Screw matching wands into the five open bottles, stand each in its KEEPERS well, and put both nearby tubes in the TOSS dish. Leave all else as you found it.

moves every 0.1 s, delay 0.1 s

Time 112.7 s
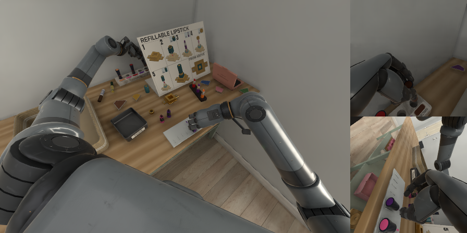C554 R521608318466585541410483461014t517525623i525567624m506544575r487540567e600602241 L446595436556579526521517404014t517469623i525439624m506438625r486457556e409573314 E522554

R500504500 L500502500501500500500
R500508500500499500500 L501505500t500491498i500503499
R500512500 L501508500501500500500t500491497
R500514500 L500509500
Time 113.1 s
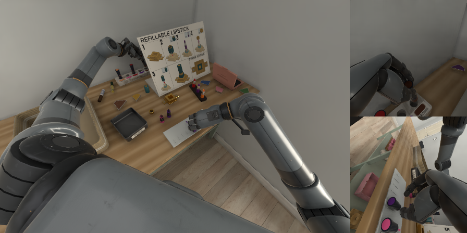C554 R521610318466585540410483460014t517525623i525567624m506544575r487540567e600603240 L447596436556578527520518404014t517469623i525439624m506438625r486457556e409574314 E522554

R500514500 L500508499501499499500
R500512500t500505500i500497500 L500506499
R500509500 L499504499500500500500t501489497i500504499m500508497
R500506500i500497500 L500502499499501502500
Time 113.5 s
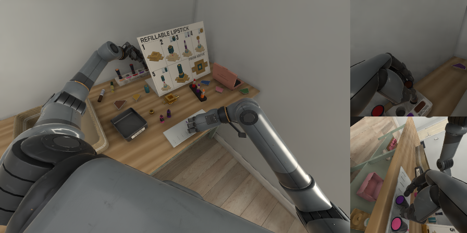C554 R521616318466585540410483460011t517527623i525566625m506544575r487540567e599604238 L447600436557578528521519404014t517469623i525439624m506438625r486457556e409575313 E522554

Rt500504500i500496500 L501501500497500504500
L504499503494500506500
Rt501499500i500501500 L506499505492500509500t500488496m500508496
Rt501504499i500496499m500500499r500500499 L507500507491500510500
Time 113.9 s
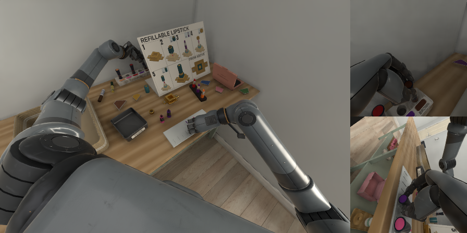C554 R521617318466585540410483460007t516530624i525563625m506544575r487540567e599604238 L448600437551583522520514403014t517469623i525439624m506438625r486457556e412571317 E522554

Rt502510497i499490497m500500497r500500497 L507501507492500509500t501486496i500505498m500509496
R500501500t502513496i499486495 L506502505493500508500t501484496i500506498m500510496
Rm500500497r500500497 L505504503495500506500t501486496
Rt502508498i499491497m500500497r500500497 L503506502497500504500t500490497i500504499m500508497
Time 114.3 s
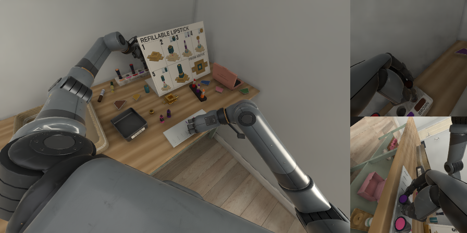C554 R521617318466585540410483460005t516532623i525562624m506544572r487540564e599604238 L449601439540591512518505402013t517469623i525440624m506438625r486457556e418565323 E522554

Rt502504500i499495499m500500497r500500497 L502507502
Rm500500497r500500497 L501505501
Rm500500497r500500497 Lt500489497
Rt502507498i499493498m500500497
